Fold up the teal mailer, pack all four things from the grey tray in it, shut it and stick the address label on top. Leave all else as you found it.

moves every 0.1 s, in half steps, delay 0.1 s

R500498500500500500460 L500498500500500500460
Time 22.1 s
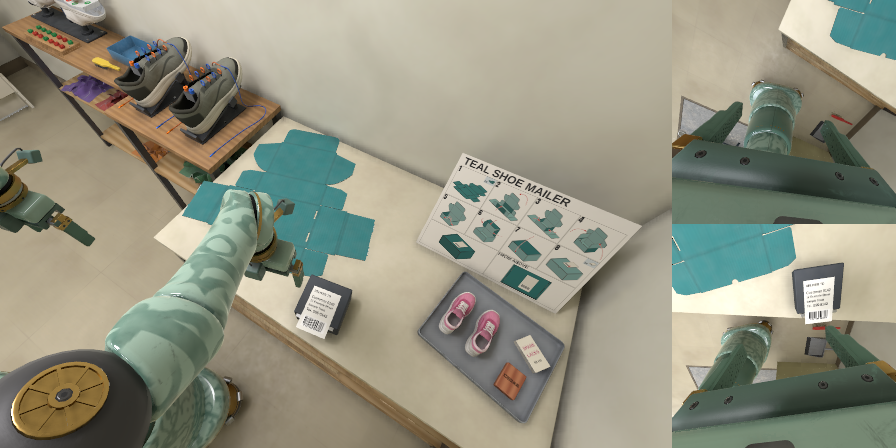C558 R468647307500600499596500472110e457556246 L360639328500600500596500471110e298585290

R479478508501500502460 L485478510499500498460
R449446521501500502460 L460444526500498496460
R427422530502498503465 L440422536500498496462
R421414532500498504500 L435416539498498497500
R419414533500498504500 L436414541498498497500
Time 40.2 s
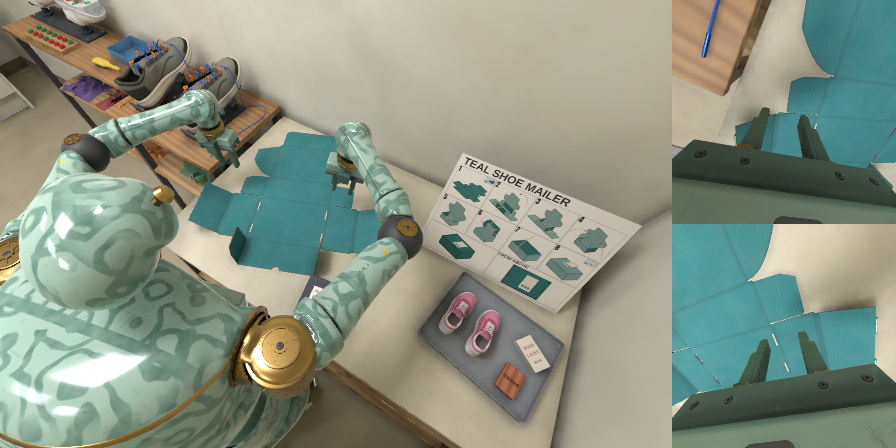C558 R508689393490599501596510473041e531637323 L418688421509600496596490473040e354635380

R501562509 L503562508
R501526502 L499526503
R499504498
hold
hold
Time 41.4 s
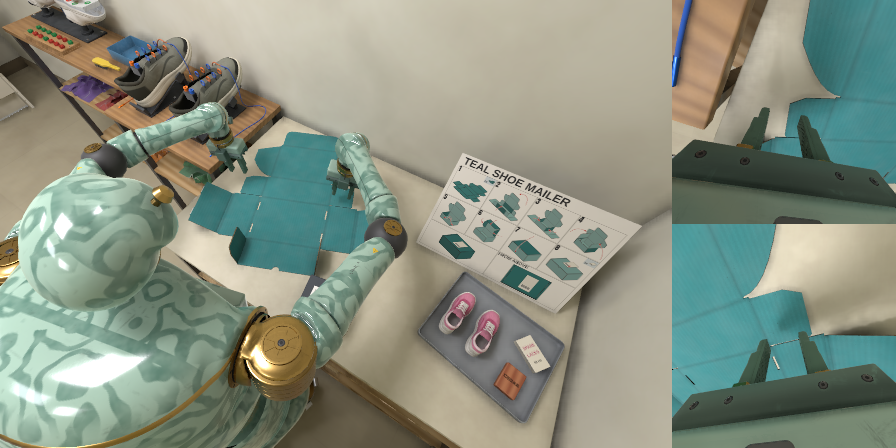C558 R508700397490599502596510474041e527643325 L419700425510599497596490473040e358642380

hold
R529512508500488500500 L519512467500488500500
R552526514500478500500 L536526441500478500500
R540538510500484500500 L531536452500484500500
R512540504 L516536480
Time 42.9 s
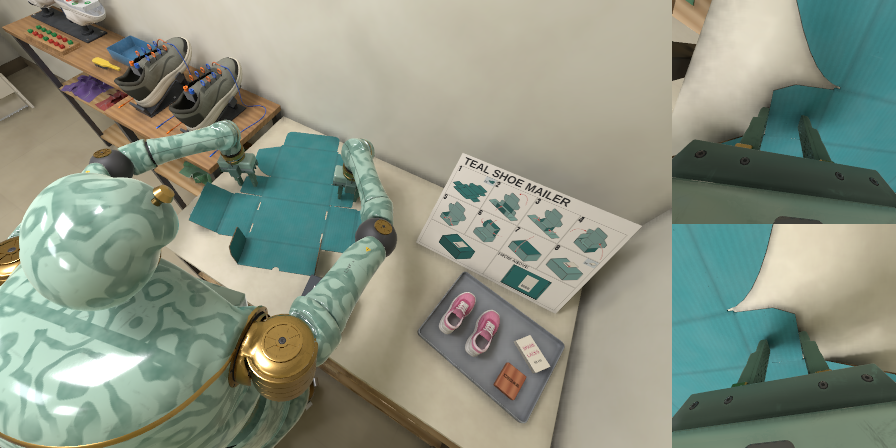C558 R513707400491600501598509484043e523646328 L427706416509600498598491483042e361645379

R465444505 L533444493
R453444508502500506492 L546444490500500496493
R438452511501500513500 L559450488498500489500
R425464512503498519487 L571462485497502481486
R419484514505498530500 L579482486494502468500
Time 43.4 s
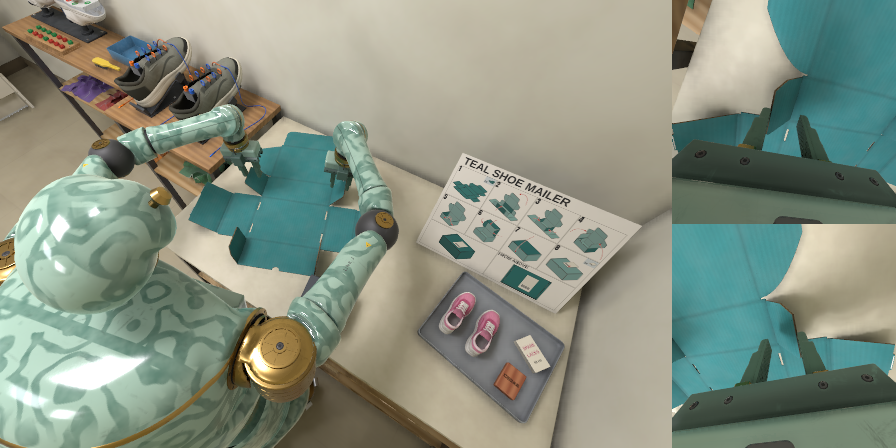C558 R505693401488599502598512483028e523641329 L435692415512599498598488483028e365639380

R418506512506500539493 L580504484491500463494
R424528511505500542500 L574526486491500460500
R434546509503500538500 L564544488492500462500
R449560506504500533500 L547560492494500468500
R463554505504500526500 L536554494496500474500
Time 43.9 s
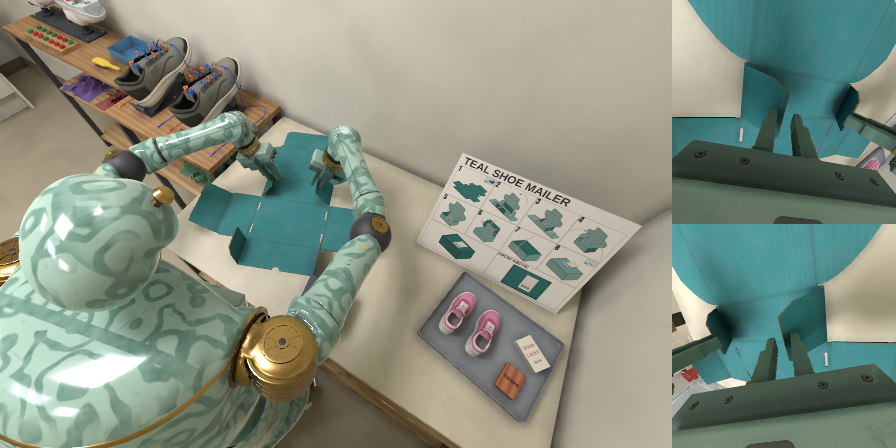C558 R486697404458591506589542485020e520646330 L454696411541591492589458484020e368646379

R478554500504500514500 L522552493498500485500
R486546500501500502500 L514546496500500496500
R493502500498500485500 L506504498504500514500
R496460500495500470500 L503460498505500530500
R498434501494500464500 L503434501506500536500
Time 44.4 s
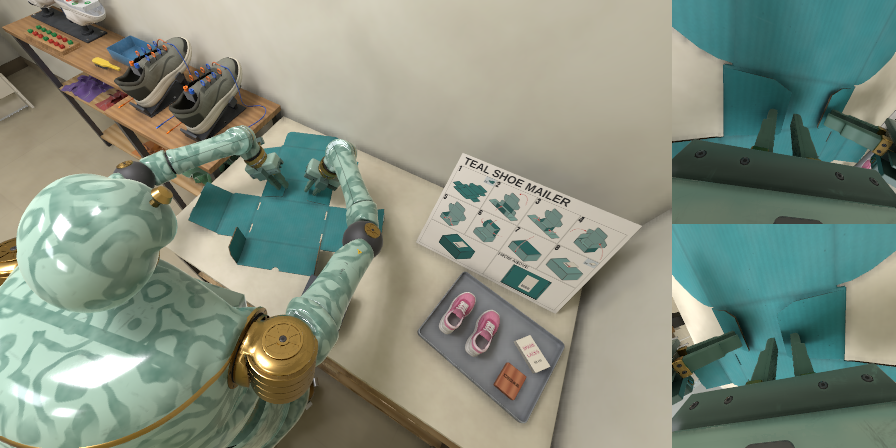C558 R481704405457590507589543485020e516653330 L458704411543590492589456484020e372654376

R498428494494500464500 L496424498506502536500
R490440469495500465500 L472418489507510526500
R481460441496500467540e529458493 L448422481509524513540
R480488416495500470540e538468485 L421450465510544508540
R478512405493500471540e533482481 L405480451513562509540
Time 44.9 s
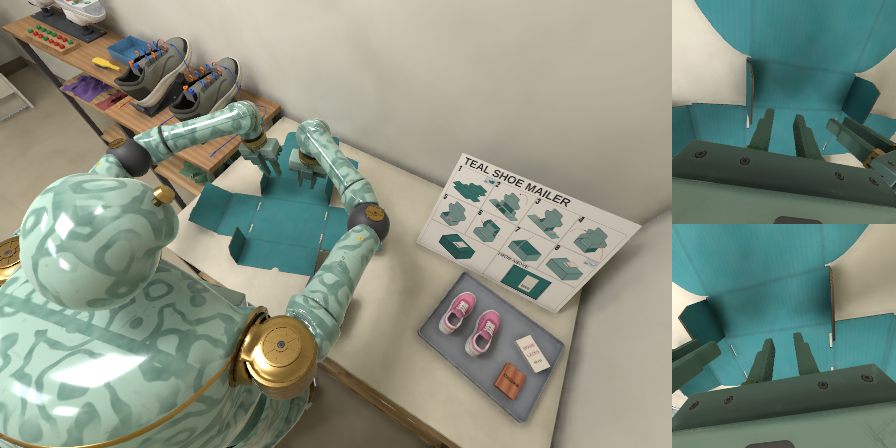C558 R479690397487599503598513484043e518640333 L451685408521598496593478471044e376638380

R473534406495500477540 L401498445514570510540
R469548418496498486540 L406500439515570512532
R466568446496500493518 L425502422515572512500
R466578472 L448502407513572513500
R475558490 L472504397513572513500
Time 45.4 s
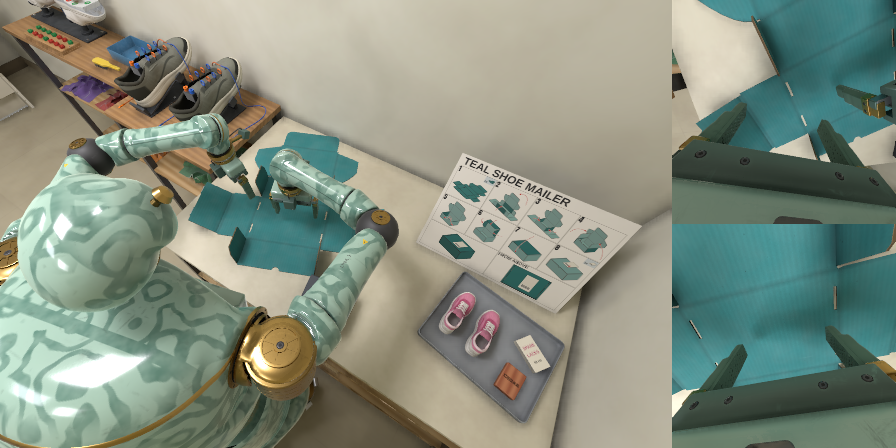C558 R472703378502600499599497483110e523641329 L429684392511599500560494421100e354638380

R491524496 L491504392515572512500
R499504498501498502500 L500502391515572512500
R499500498 L501504390515570512500e538500504
L501504390512562511500e548498505
L502502395508552509500e555494505
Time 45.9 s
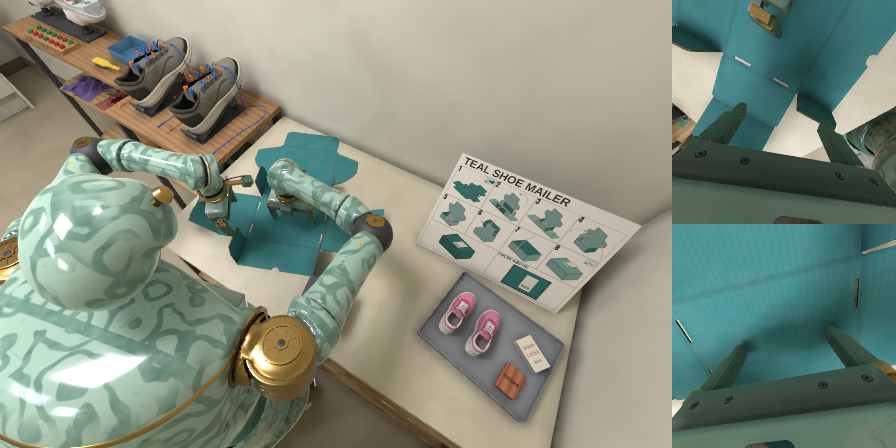C558 R469708377502600499599498484110e521645330 L428685365503599511502511401100e356637380

L501502431503532505500
L500500469501512502500
hold
hold
hold
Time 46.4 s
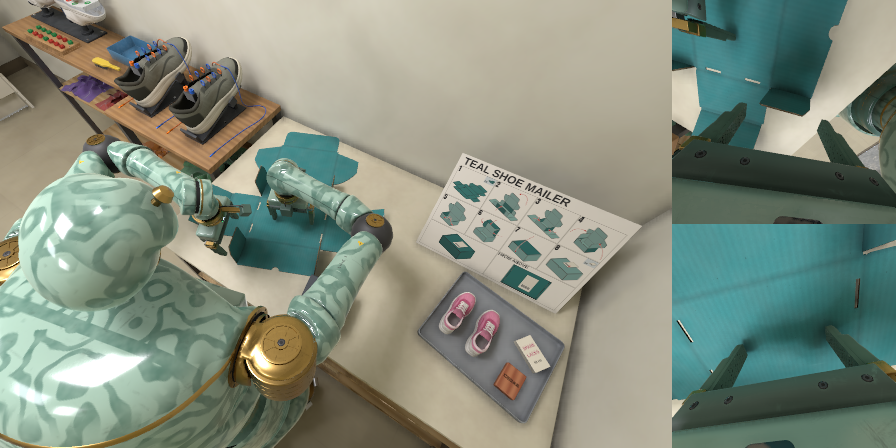C558 R469708377502600499599498484110e521646330 L428686353502599514483514402100e363636381

R502508499 L502526499
R502518499 L501554497
R503524498 L501566497500502500500
R501520497 L501560502
R502520496 L501538509
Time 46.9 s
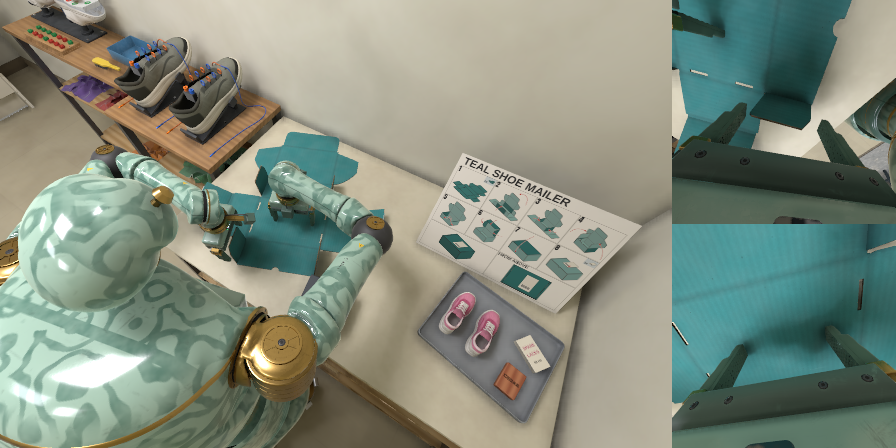C558 R470710377501600500599499484110e521647329 L428696353502599513482514403100e363643380

L502514515
L504488517e496498500
L506472517
L508464523
L509460530
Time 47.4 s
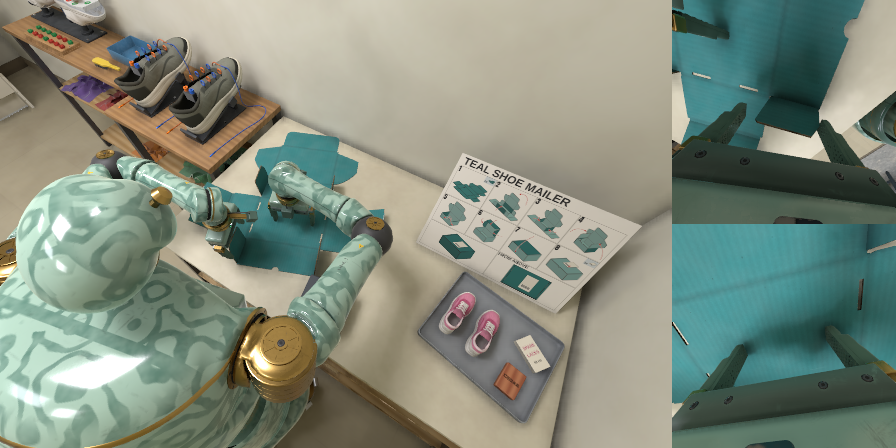C558 R470710377501600500599499484110e521647329 L429695357502599513482513403100e362645379

L511460540
L512462549
L513470558
L515478561
L516486566e500504500
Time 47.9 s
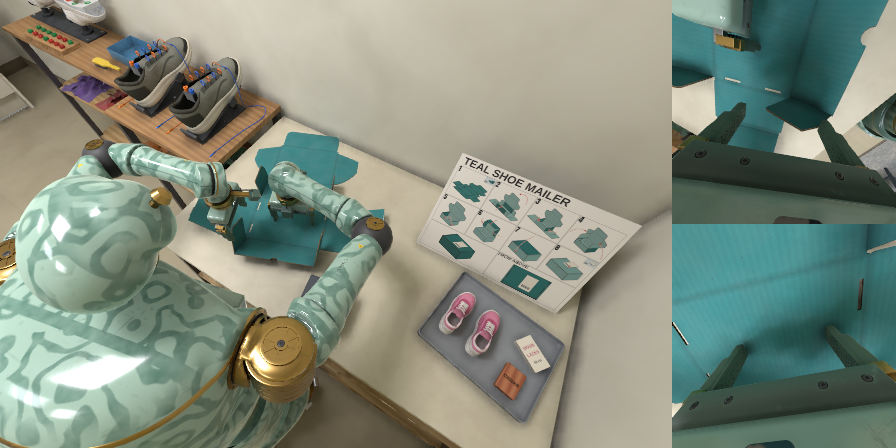C558 R470710377501600500599499484110e521647329 L432686367502599512482512402101e361638381

L512496568
L511508566
L511518566
L510526557
L507526548504500500511
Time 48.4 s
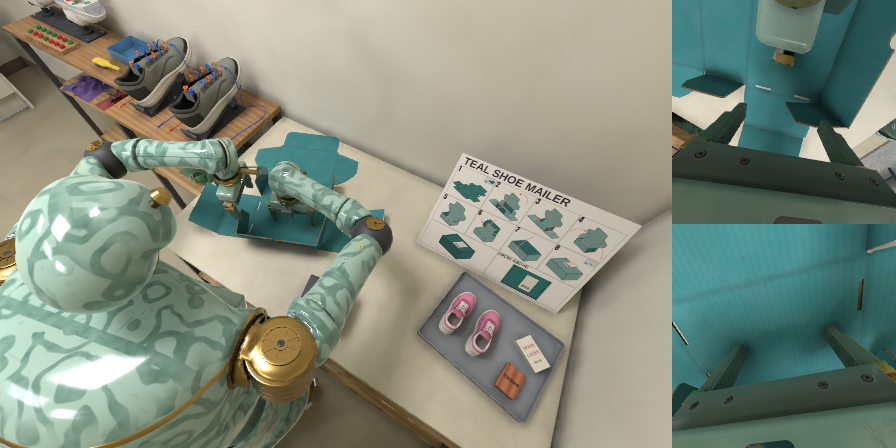C558 R470710377501600500599499484110e521647329 L435685382502599511482511402099e362640380

R502514496 L503494531
R508502497499500498496 L501458516504496500500
R531466497 L510442505505480497500
R560428497499498498500 L523454495501462497500e524454504
R573418499500486500500 L534482486499446498500e540468500
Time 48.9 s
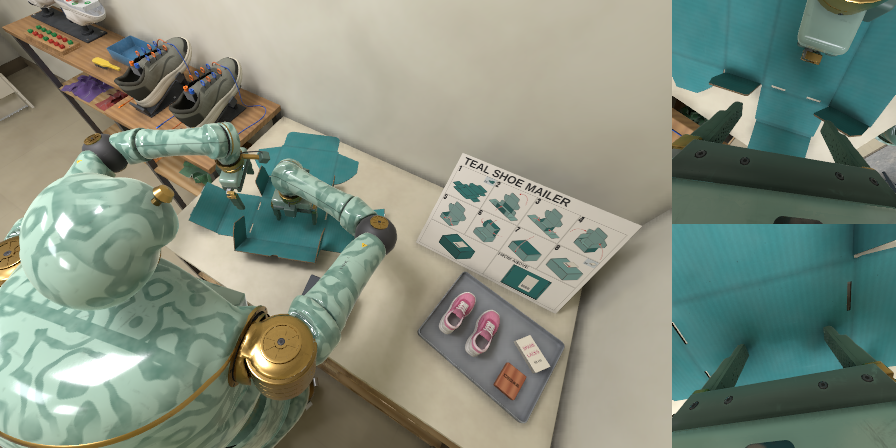C558 R474706377502600499599498484106e523646328 L437678387502599512492512401110e363636381

R571434500500470500500 L539506483497436499500e547480499
R564452500499452498500 L539522483496434498500
R555458501499438498500 L536530486495434496500
R548462505500432500500 L533534488495434496500
R545464514500432500500 L531536490496432498500
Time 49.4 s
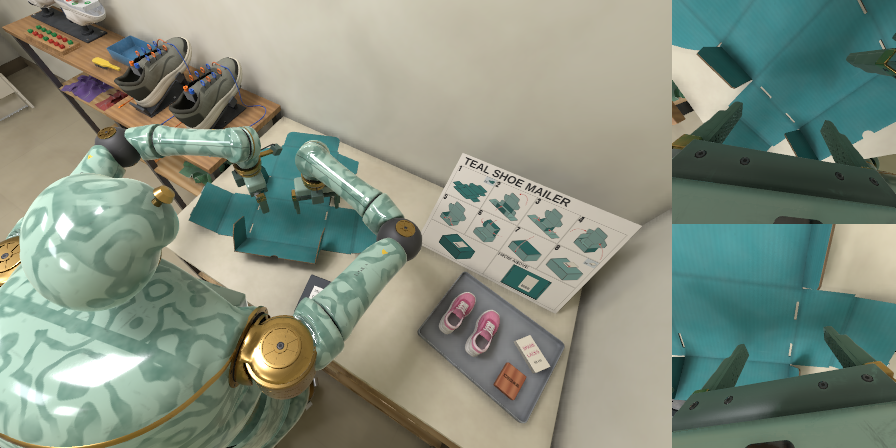C558 R490691377501600500597499522106e533638322 L446681383498600508547508412110e374630381

R540472529500432500500 L531538492496432498500
R531476542500432500500 L531538492496434498500
R524480549500432500500e472512523 L530540491495434496500e528518492
R521486551500434500500e465514527 L530540491497436495500e526520493
R517498553500432500500 L529544493498440497500e525522491
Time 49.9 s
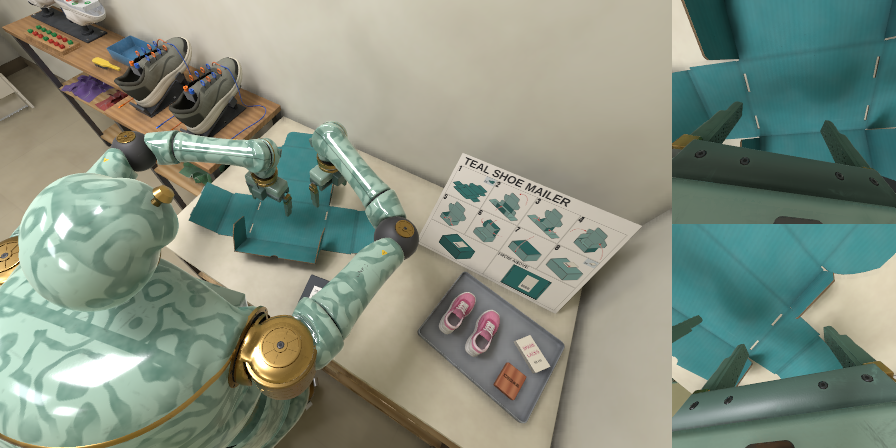C558 R500683388500600500562500578106e530639324 L455693381497600502592504460110e384633378

R514510555502432499500 L526550493498450497500
R508528557502438499500 L522560493499472498500
R503538553502448499500 L517566494499490498500
R500530533502468499500 L510548496
R500514514 L504520500
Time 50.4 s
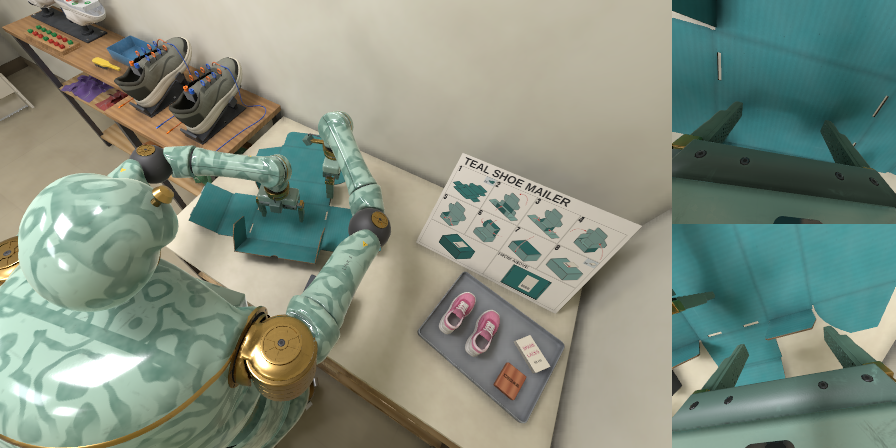C558 R502689402499600499518501598106e517643332 L460707380498600499598502483110e390641376

R499502503502498499500 L502502499
hold
hold
hold
R500524500 L500508500
R499552503 L500516500
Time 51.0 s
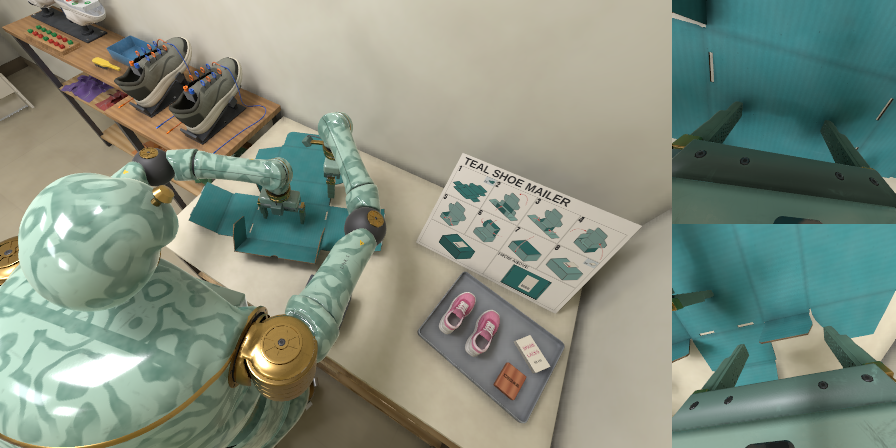C558 R502690402500600500517500599106e517643333 L461708380498600500598502482110e390641376

R498568501 L500522500
R499562498 L500522500
R499540491 L500522500
R500514488
R500488488496500500500
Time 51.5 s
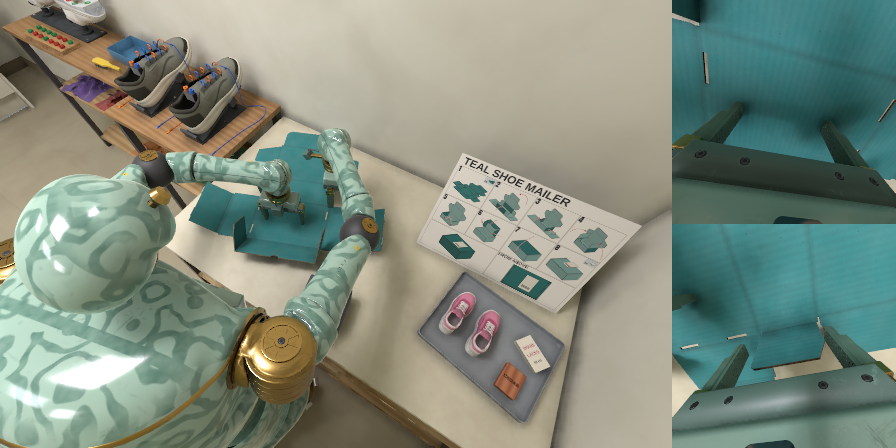C558 R501703402500600500517500599106e515650332 L461710380500600500598500482109e390643375

R499474487491500501500
R495466482489500502500
R494462475488500503500
R492460469483500504500
R491458463481500503500 L497522502
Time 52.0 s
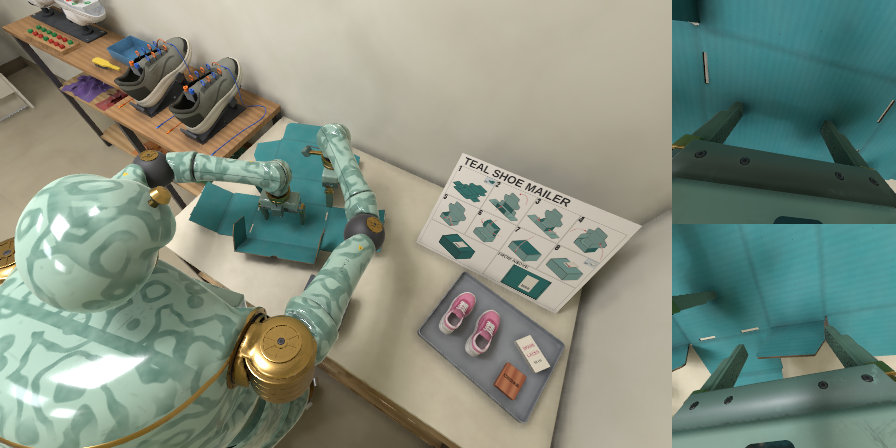C558 R500696398499600495517505598108e517647331 L461710380500600500598500482109e390643375

R489460457481498503500
R489464453479498504500
R489472445479500504500
R490480443479502504500
R490490443483500504500
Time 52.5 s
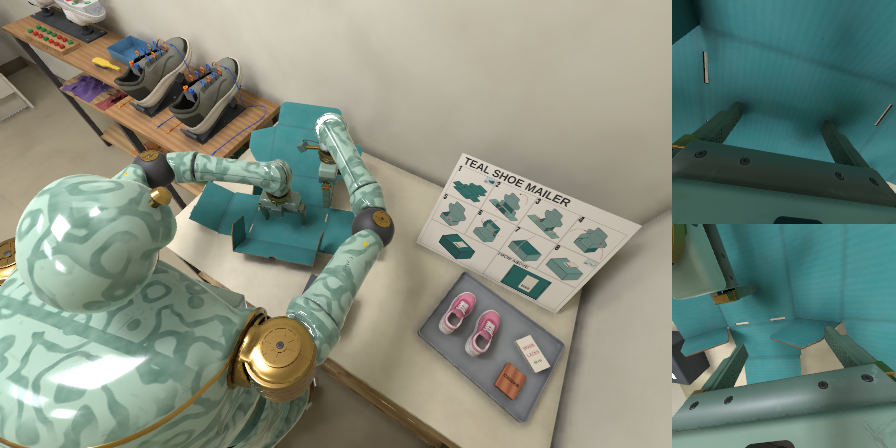C558 R498685386497598480517520597107e523639329 L461710380500600500598500482109e390643375

R490502443 L496514500500500504481
R492512446 L492476498
R493520452 L490436495500504504500
R495520465 L488414493502524503500
L488424493503548505500
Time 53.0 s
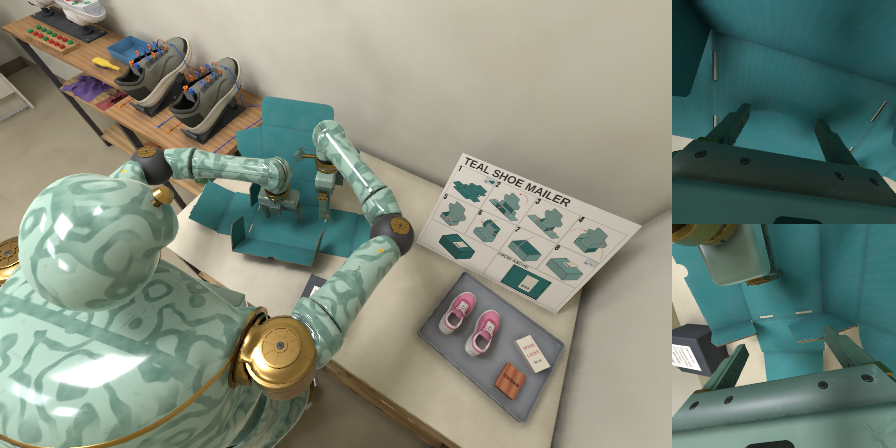C558 R496684375496597478516523596105e530638324 L460704379499600500598501481090e389639376

L485438491503560505500
L480444487503564505500
L469452482504564502500
L463458479504564502500
L458466475505564504500
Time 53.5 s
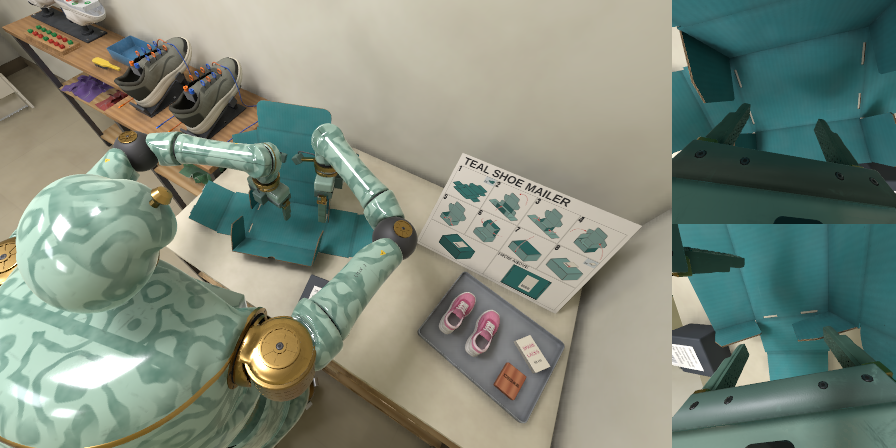C558 R495684373496597477516523596105e531638323 L454686375498600506573506431090e382629379

L457470473503564505500e462496508
L453472471503564505500e459502507
L453476471502564503500
L451482472502564503500
L448488471503562505500
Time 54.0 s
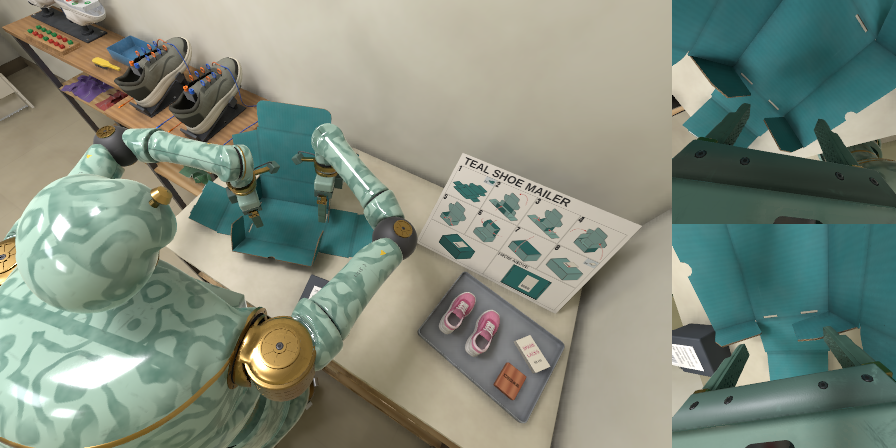C558 R495684373496597477516523596105e531638323 L443679369499599511528511405090e374629381

L444492467502556503500
L444496467502548503500
L463500479501530502500
L486500492
hold
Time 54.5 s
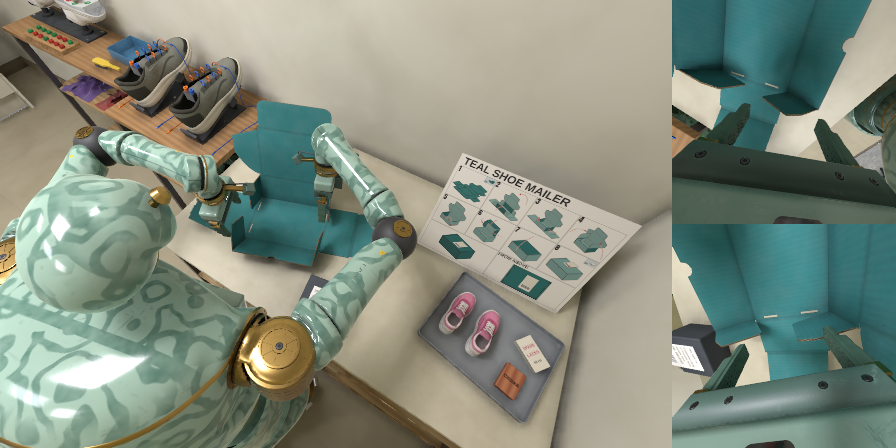C558 R495684373496597477516523596105e531638323 L430677361503599514482514403090e362630381

hold
hold
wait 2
L501502502
L502502503
hold
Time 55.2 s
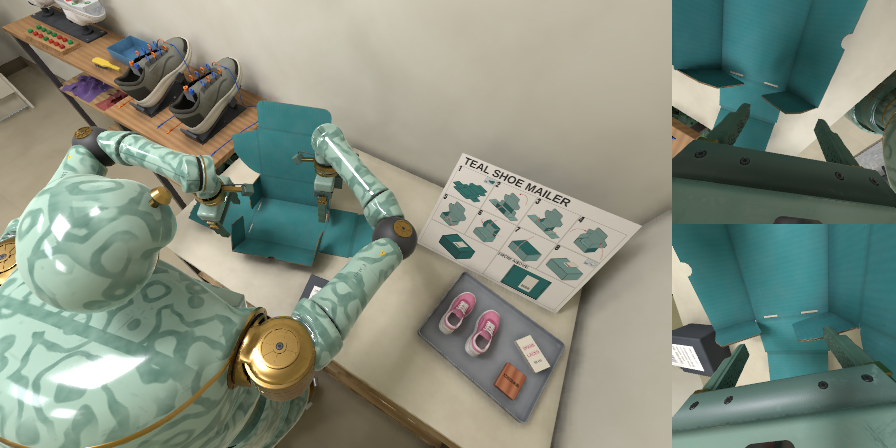C558 R495684373496597477516523596105e531638323 L430677361503599513483513402090e362630381

hold
hold
R499516487492504503500 L497522499500504500500e497528499
R495516477492508503500 L494544502501506502500e493548497
R495518470 L495556503501506502500
R496518472 L499550506500506500500
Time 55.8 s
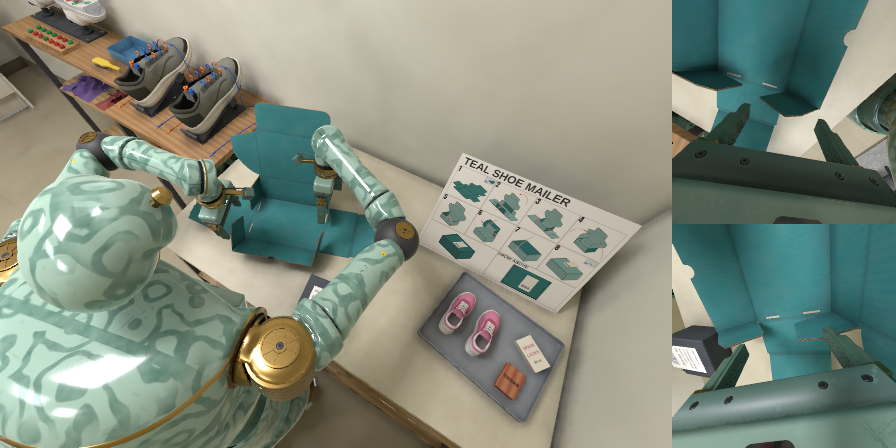C558 R494684371495597477519523595105e533639321 L429683362502599514480514403090e361638381

R499516479 L503532508500504500500
L502512515
L508494523504500500500
L513484535508500497490
L516482544511500498500
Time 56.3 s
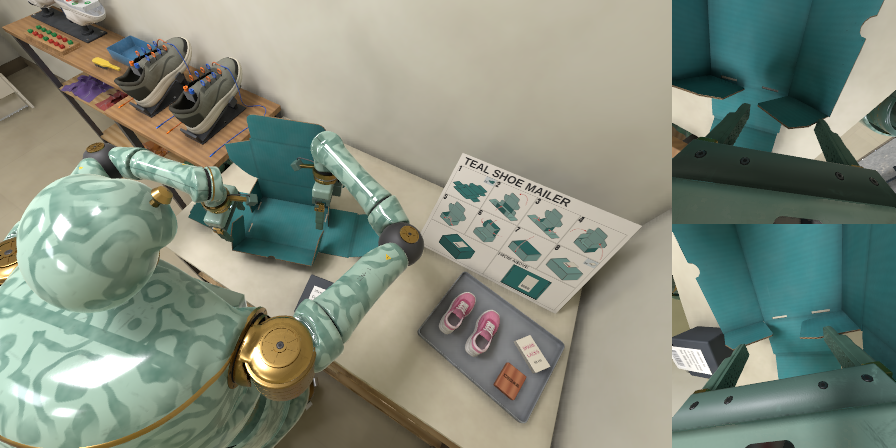C558 R494685368495597477519524595105e534639320 L430688364503599514478515404091e360641380

L516486551511500498478
L517496556512500497500
L515508557512500497494e502526496
L513522554
L510530546503500501515
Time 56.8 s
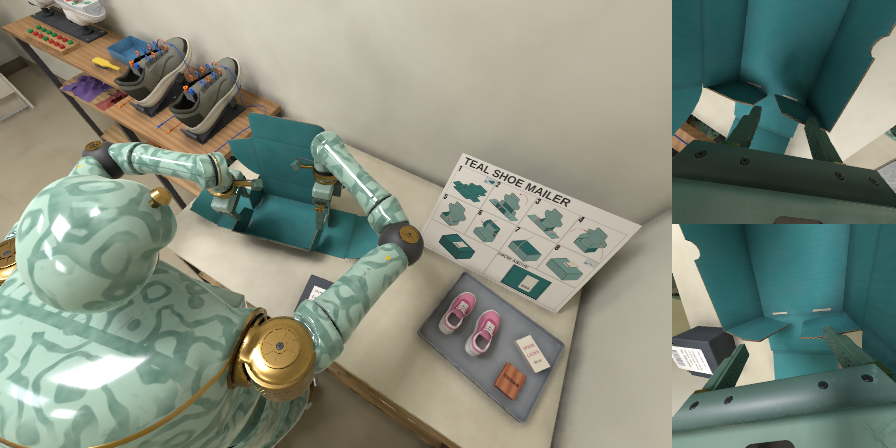C558 R494685367495597476519524595105e534639320 L434684377505597523478524405061e361641380

R502510499 L507534529489500502500
L500534512475500506500
L499542503467500507500
L498540501469500508494
L497538499482500505500
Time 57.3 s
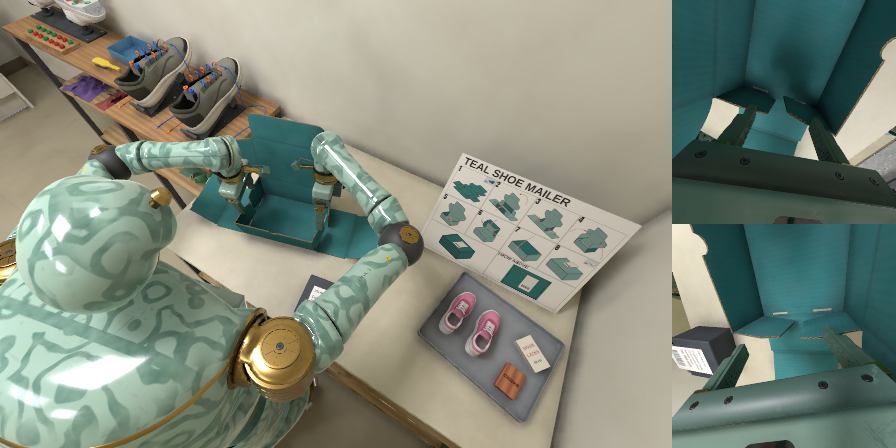C558 R494685367495597476519524595105e534639320 L436686384502600508478508403074e363643380

R504504500496502500460 L497532499
R515472498496510500460
R527442494494522502460
R545452493495540503460
R561490487494556506460
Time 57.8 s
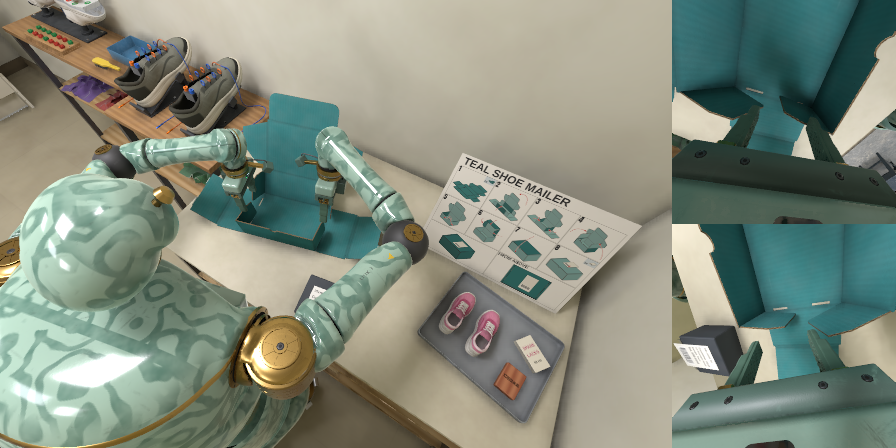C558 R497680367492597475526526593064e536634319 L436688385500600498478498403066e364643380

R571520488494564509467
R572526490494566509500
R572526490494566506500
R572524490496566505500
R570524491497566507500
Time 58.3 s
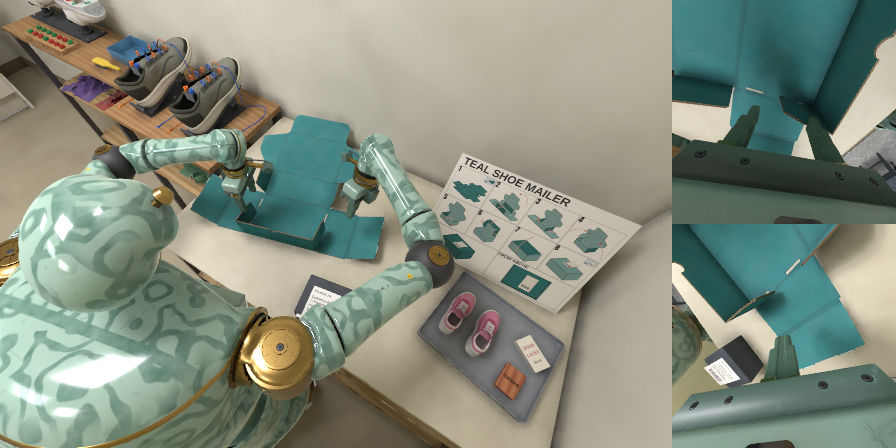C558 R514682364474594480569533564000e546635306 L436688384500600499478499403066e364643380

R570526491495566508500
R573526492494566506500
R573528492494566506500
R573526492497566507500
R571530493497562507500
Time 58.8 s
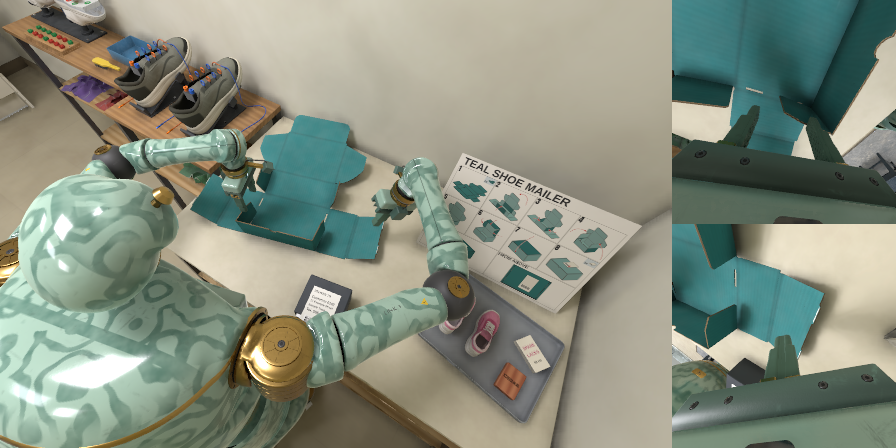C558 R534689361460592498591540507000e553638289 L436688384500600499478499403066e364643380

R560550493498544504500
R542572495498524501500
R509576499
R485566502500502500500
R481542503
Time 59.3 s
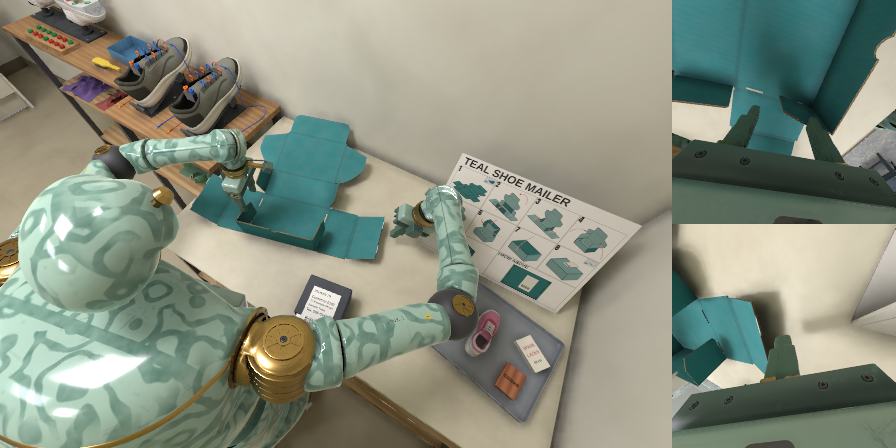C558 R544703359458590508588543481000e553643285 L436688384500600499478499403066e364643380

R489518502
R497504502
hold
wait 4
R499500503
hold
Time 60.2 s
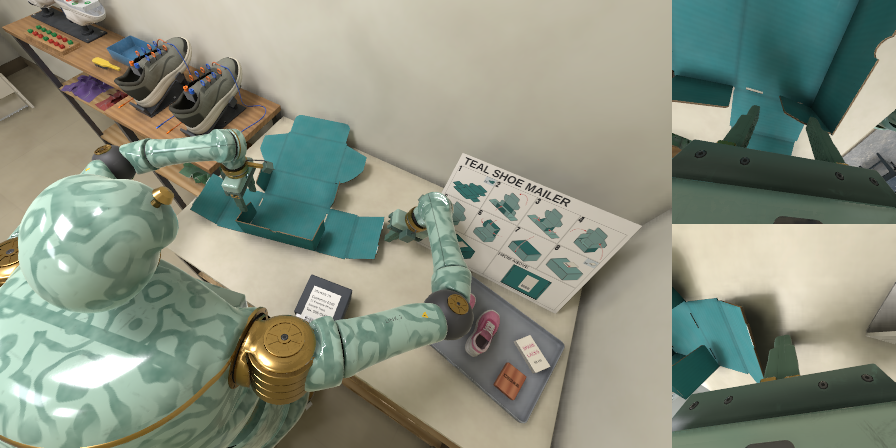C558 R542708360458590509589543481000e553645286 L436688384500600499478499403066e364643380

hold
hold
R504452502499498498500 L493490497
R509406506501494497500 L496454500503498501540
R501394513505474492500 L504430507504490500540
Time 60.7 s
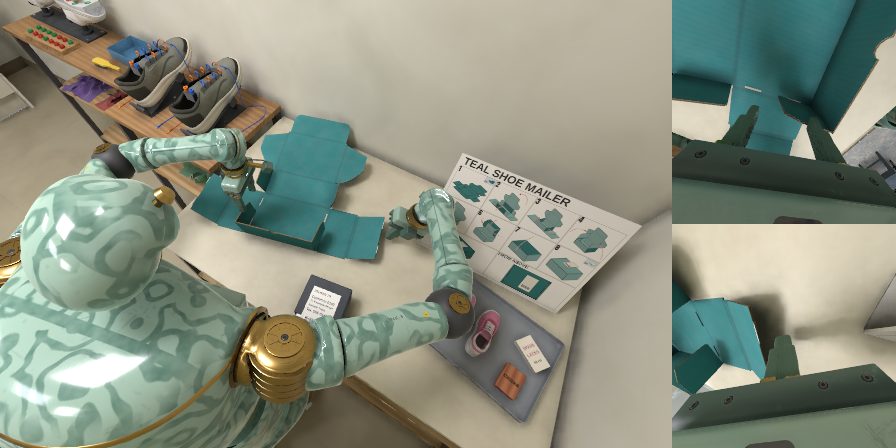C558 R543702361459591508589542482000e553644286 L435686384500600499478498403068e364643380

R486414519509452487540 L516432506503480501540
R466440536509440485540 L531466508503462501510e532466501
R452458547508438483540 L540500508503444501500e539488499
R442470551510438482540 L542526502503436501500
R441476552510438482540 L539532499502434499500
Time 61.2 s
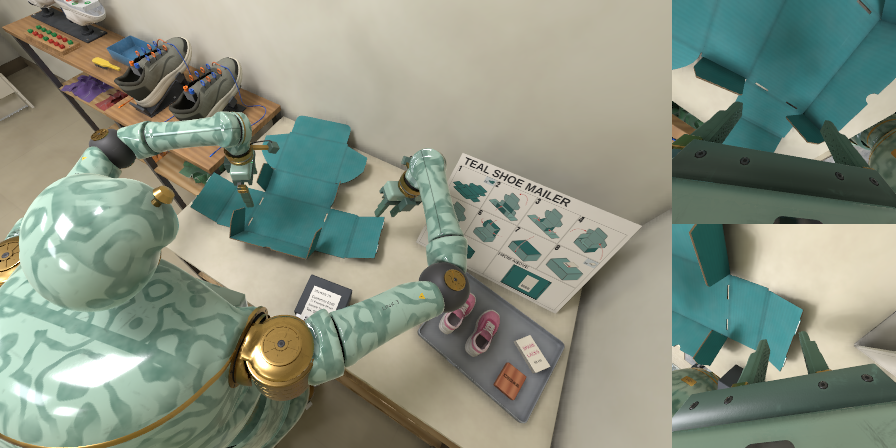C558 R536685369469595498592531526056e551637296 L442677386499600501510501400110e370632381

R439478553510438482535 L535536495502434499500
R438478556511438484500 L532540494500434500500
R437482554511440484500 L529542493500434500500
R436488552511440484500 L530540491503434501500
R432498550511440484500 L530540491503434501500
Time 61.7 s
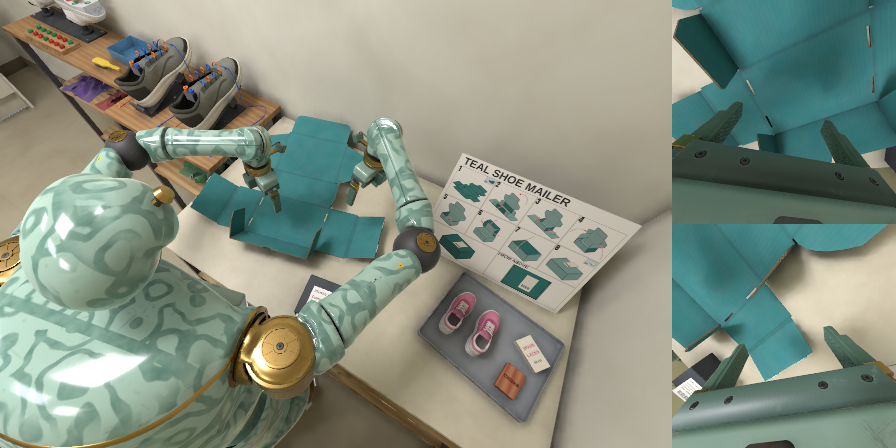C558 R521679383486599495566513574106e540635314 L451687385498600500565502424110e379632380

R431510548511442484500 L529540493502434499500
R425522546509452485500 L527544494502438499500
R424526541508466490500 L526550493500444500500
R448518526504480495500 L523564492500466500500e527542487
R479508511 L519570493502488499500
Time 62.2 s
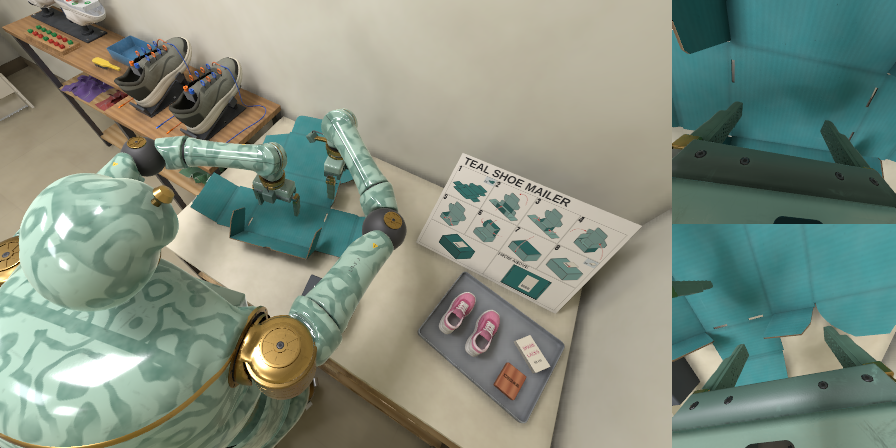C558 R502683396499600499530501595106e526637328 L458699383497600500595503468110e387635378

L510552494
L503522498
hold
hold
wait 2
L499498498
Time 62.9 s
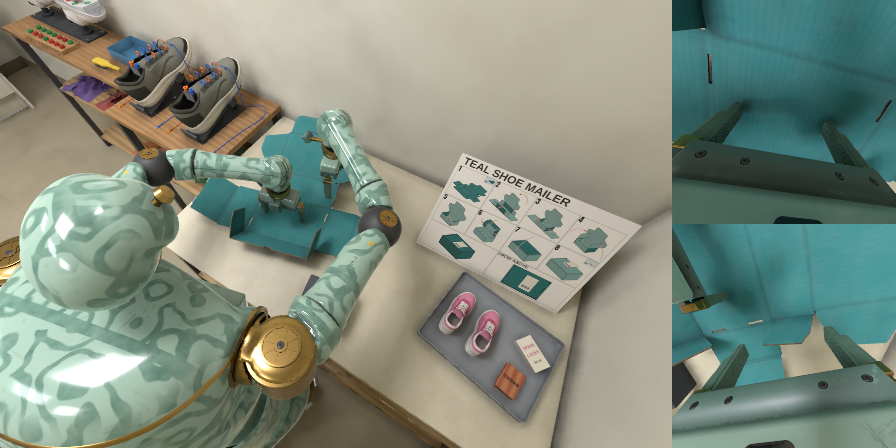C558 R501684396500600499529501596106e524638329 L460708383498600501595502470110e390642376

R501500497 L498498497
hold
R501498497 L499498498
R499498498
hold
R499504498 L499500498
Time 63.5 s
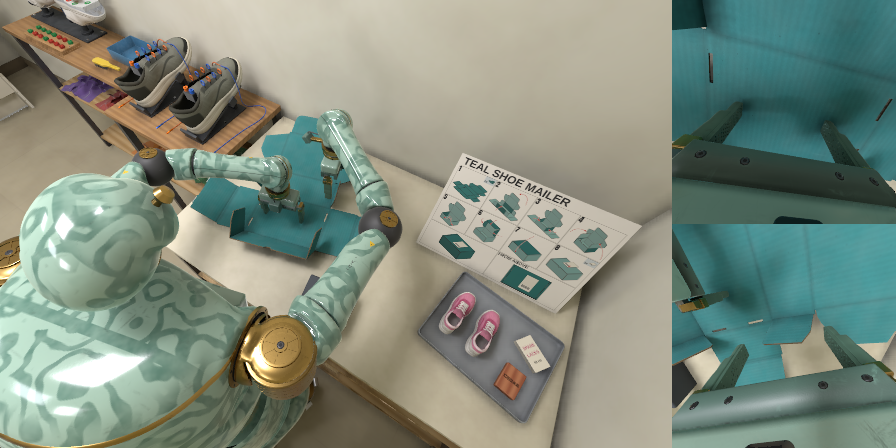C558 R501684396500600499529501596106e524638329 L460708382498600501595502470110e390642376

R504524500 L500508500
R509546499 L501518502
R506560498 L501522502
R502560496502502499500 L500520500
R497540492 L498522501
